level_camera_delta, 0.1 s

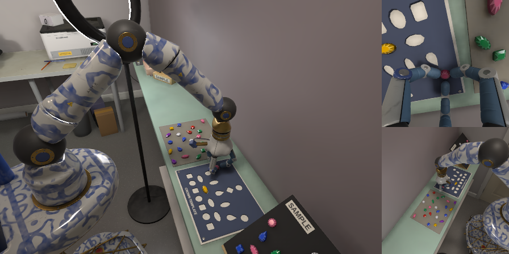R 102 618 571, -1 100 -1, 46 1 89, 22, tips 0 -19 132, 17 9 133, -17 9 132. Base. Camera 1467, 1 60 80, 100 -1 0

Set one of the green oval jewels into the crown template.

R499487506500505500501t500500500i500500500m500500500 B500500500
